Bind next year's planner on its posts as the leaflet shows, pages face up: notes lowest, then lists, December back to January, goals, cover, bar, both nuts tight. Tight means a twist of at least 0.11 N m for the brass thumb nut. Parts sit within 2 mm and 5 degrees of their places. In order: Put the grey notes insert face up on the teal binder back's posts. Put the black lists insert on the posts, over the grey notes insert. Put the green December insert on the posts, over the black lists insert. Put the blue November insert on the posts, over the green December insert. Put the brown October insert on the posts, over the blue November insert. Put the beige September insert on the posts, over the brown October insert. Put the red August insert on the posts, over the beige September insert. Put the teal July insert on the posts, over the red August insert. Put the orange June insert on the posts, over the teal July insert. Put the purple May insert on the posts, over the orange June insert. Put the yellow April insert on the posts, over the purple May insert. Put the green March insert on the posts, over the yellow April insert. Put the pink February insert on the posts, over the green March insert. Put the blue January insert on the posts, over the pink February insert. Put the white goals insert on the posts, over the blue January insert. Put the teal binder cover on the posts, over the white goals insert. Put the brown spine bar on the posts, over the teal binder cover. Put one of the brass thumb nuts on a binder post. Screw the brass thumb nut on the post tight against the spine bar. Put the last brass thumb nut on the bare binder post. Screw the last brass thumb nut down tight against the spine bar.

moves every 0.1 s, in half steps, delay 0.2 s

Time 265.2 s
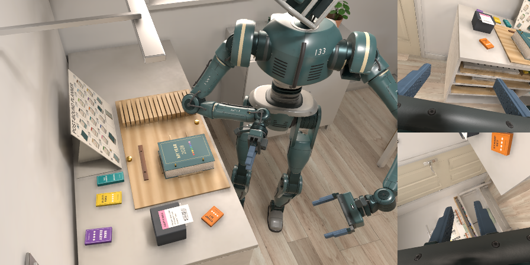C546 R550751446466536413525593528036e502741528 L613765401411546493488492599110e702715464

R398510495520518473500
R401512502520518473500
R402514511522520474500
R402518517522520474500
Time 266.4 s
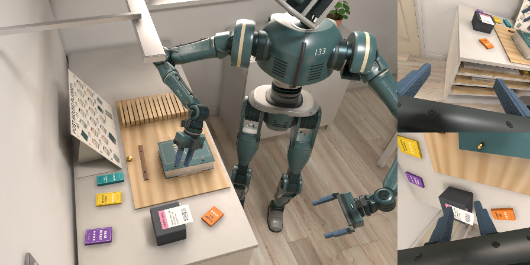C546 R490763460473586457580545540036e473698550 L613765401411546493488492599110e701715464

R413530568527518478500
R413530568527518478500
R414530567525518477500
R416532567525518477500
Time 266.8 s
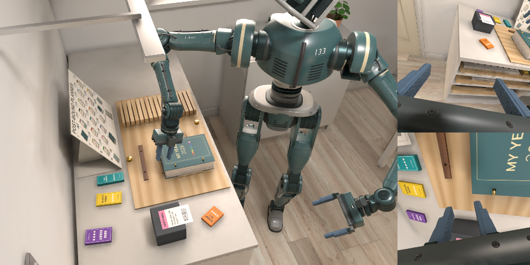C546 R471770474483596478590524536036e471683553 L613765401411546493488492599110e702715464

R422534563525516479500
R433538554521514482500
R455552537515510488500
R475560523508506495500
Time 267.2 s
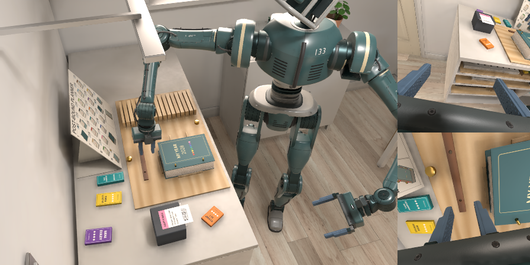C546 R455777487497600496596504527036e471684553 L613765401411546493488492599110e702715464

R490554509505502498500
R497536503
R500520500
R500508500
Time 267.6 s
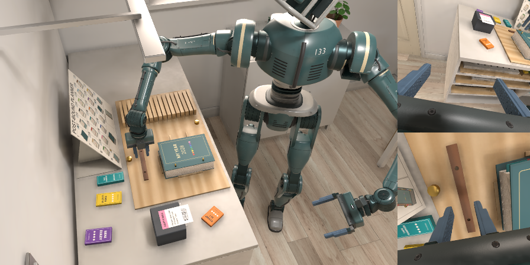C546 R451788490501600500597499525036e473695551 L613765401411546493488492599110e702715464

hold
hold
R499518502500502500500
R498536506500504500500
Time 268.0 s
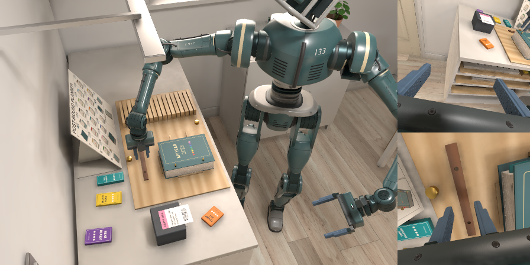C546 R451789490500600500597500525036e473696551 L613765401411546493488492599110e702715464

R501546504
R499540502
R500530500
R499518502
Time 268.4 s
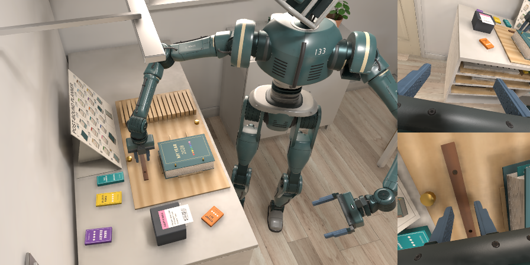C546 R451798490500600500597500523036e474702550 L613765401411546493488492599110e701715464

hold
R500504500500500500464
hold
hold
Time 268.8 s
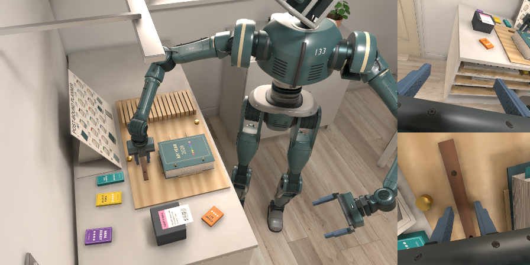C546 R451799490500600500597500523036e475704550 L613765401411546493488492599110e701715464

hold
hold
hold
hold
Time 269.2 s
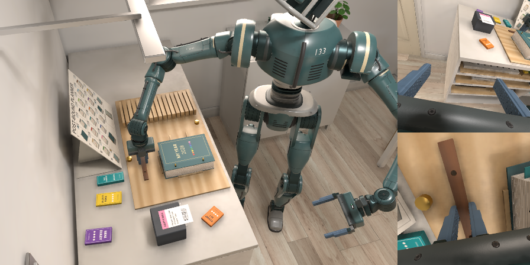C546 R451799490500600500597500524019e475704550 L613765401411546493488492599110e701715464

hold
R499490502
R500474500
R501446498
R503426499500498500500
R508422496500492500500
R515434493500486500500
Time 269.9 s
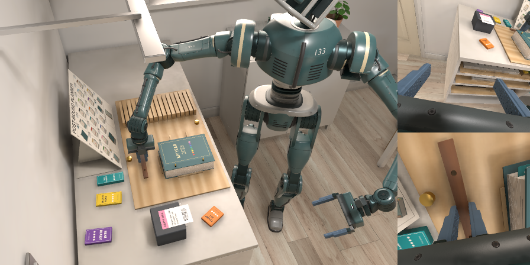C546 R451791490500600500597500524019e473695551 L612765401411546493488492599110e701715464

R525452490500480500500
R531468486500474500500
R538484482501468498500
R542494479501464498500
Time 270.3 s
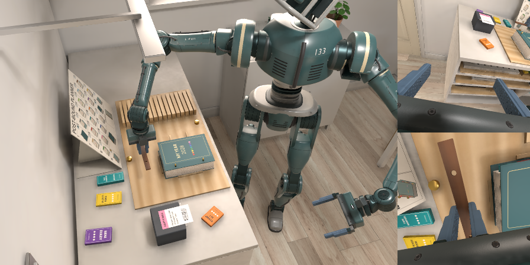C546 R455778489499600500594501535019e471686552 L613765401411546493488492599110e701715464

R544500480500462500500
R545500480500462500500
R545500480500462500500
R546500479500462500500
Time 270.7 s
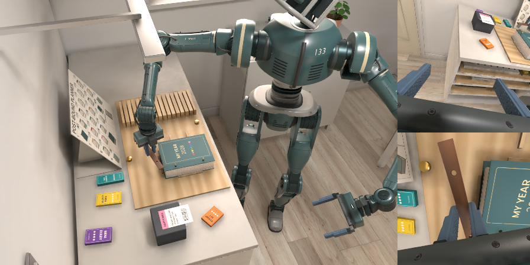C546 R464777485500600500581500558019e472689552 L613765401411546493488492599110e701715464

R544500480500462500500
R544500480500464500500
R545500480500464500500
R545500480500462500500
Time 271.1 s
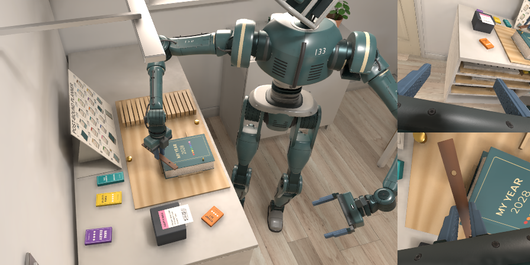C546 R473777480500600500562501578019e472694550 L613765401411546493488492599110e701715464

R545498480500462500500
R544498480500462500500
R544500480502462501500
R546500479500462500500
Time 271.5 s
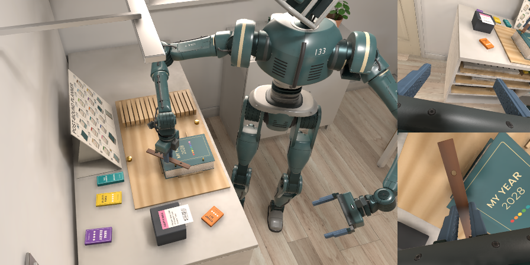C546 R483776476500600499539501592019e473700548 L613765401411546493488492599110e701715464

R546500479500462500500e506522477
R545500480500462500500
R544498480501462498500
R544500480501462498500
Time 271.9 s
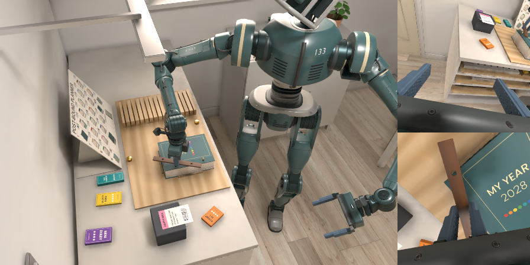C546 R492776472499600500511501599019e475706543 L613765401411546493488492599110e701715464

R543498482500464500500
R540498483500468500500
R530500488500476500500
R518500492500484500500
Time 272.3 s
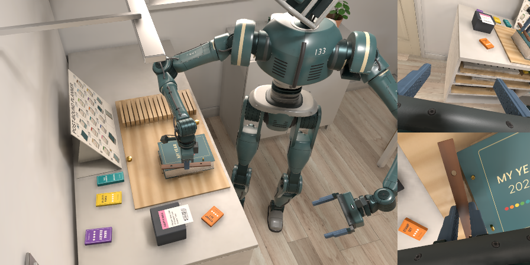C546 R501776468500600500484500599019e477711538 L613765401411546493488492599110e701715464

R508500496
R503500499500498500500
hold
hold
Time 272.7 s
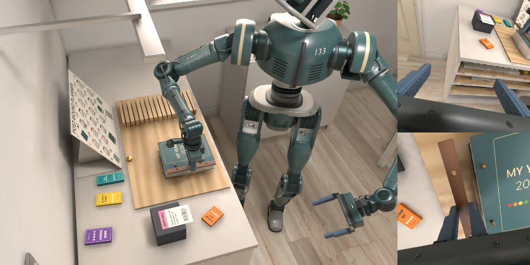C546 R505776466500600500474500597019e478712536 L613765401411546493488492599110e701715464

R499500508
R496500518
R491500535
R491502548500498500500
R491506548
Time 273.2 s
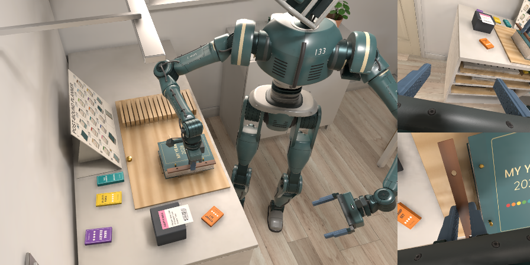C546 R504776469500600500474500597019e477709540 L613765401411546493488492599110e701715464

R492512540
R496516524
R499516508
R500510500
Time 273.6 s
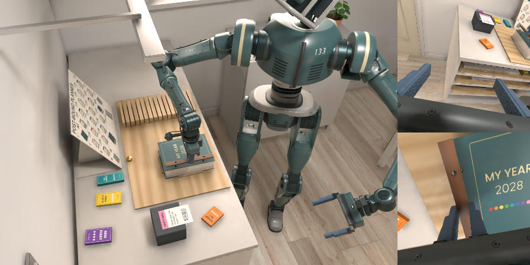C546 R502778478500600499474500596019e474703546 L613765401411546493488492599110e701715464

R500504500
R500502500
hold
hold
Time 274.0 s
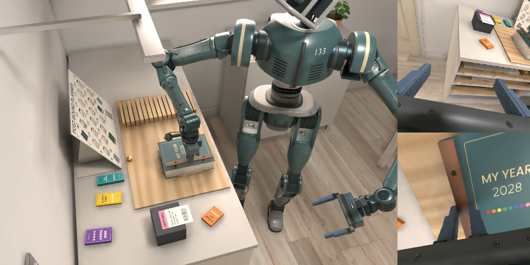C546 R503780478500600500474500596019e475704545 L613765401411546493488492599110e701715464

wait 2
R500502500
R500506500
R500510500
R498512499
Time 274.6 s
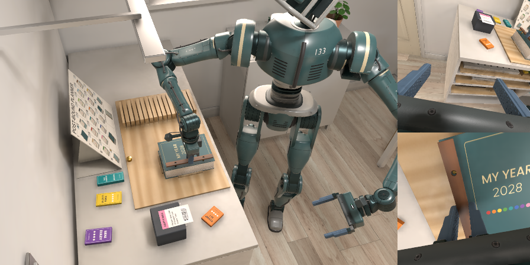C546 R503780478500600500474500596019e475704545 L613765401411546493488492599110e701715464

R498512499
R500512500
R502510501
R500510500
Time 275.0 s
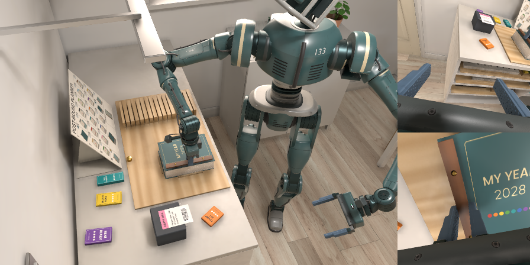C546 R502783478500600500473500596019e475706545 L613765401411546493488492599110e701715464

R500512500
R500510500
hold
hold
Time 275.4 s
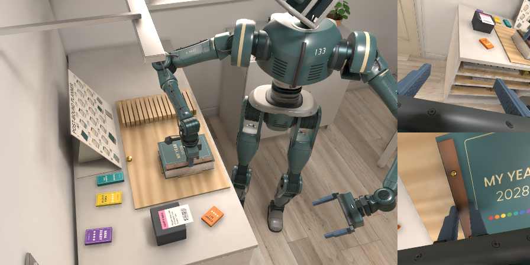C546 R502785478500600500473500596019e475707545 L613765401411546493488492599110e701715464

R500500500
hold
hold
hold
R500500500
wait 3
R500500500500500500517
hold
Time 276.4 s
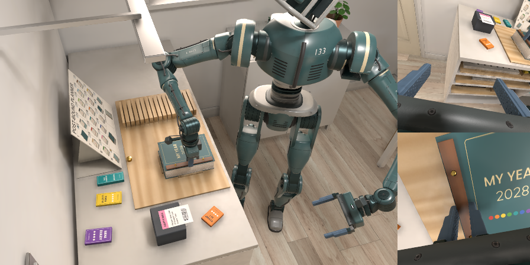C546 R502784478500600500473500596019e475707545 L613765401411546493488492599110e701715464

hold
hold
R500498500
R500484500
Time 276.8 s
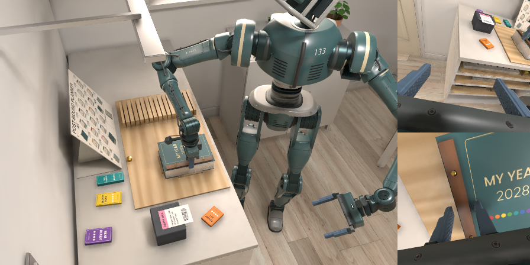C546 R502784478500600500474500596036e475707545 L613765401411546493488492599110e701715464

R501468504500502500500
R501454520500508500500
R503452537500514500500
R508468565500524500500
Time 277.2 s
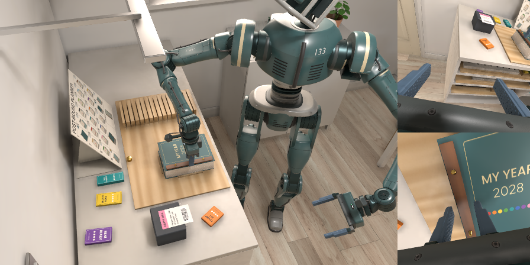C546 R503779480500600500476500597036e474702546 L613765401411546493488492599110e701715464

R512488585500532500500
R511498591500536500500
R510498584500536500500
R511500576501538498500
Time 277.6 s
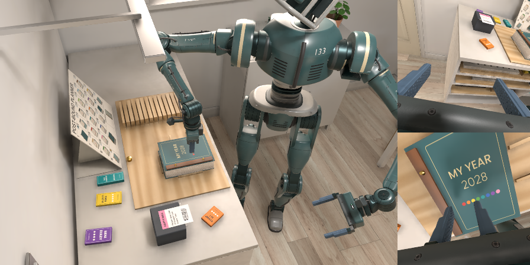C546 R504774496499600499497501600036e471683553 L613765401411546493488492599110e701715464

R511502570501538498500
R509506569501536498500
R508510571500536500500
R509514576500536500500
